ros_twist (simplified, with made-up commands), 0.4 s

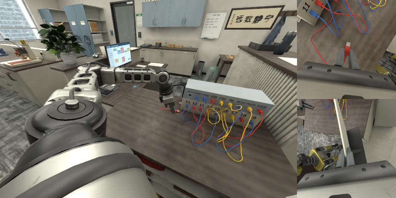R 453 -324 328, 4 58 -82, 77 -54 -35, 4. L 437 331 140, 28 -25 -93, -67 -75 -1, 14. Base. Head 55 35. Camera 91 72 502, 47 67 -57, 82 -57 0

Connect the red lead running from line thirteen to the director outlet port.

right_twist: {linear: {x: 0.000, y: 0.000, z: 0.000}, angular: {x: 0.00, y: 0.00, z: 0.00}}
right_gripper: {position: 0.000}
left_twist: {linear: {x: 0.046, y: 0.015, z: 0.029}, angular: {x: 0.00, y: -0.01, z: 1.26}}
left_gripper: {position: 0.000}
cmd_vel: {linear: {x: 0.000, y: 0.000}, angular: {z: 0.000}}
head: {pan: 0.00, tilt: 0.00}
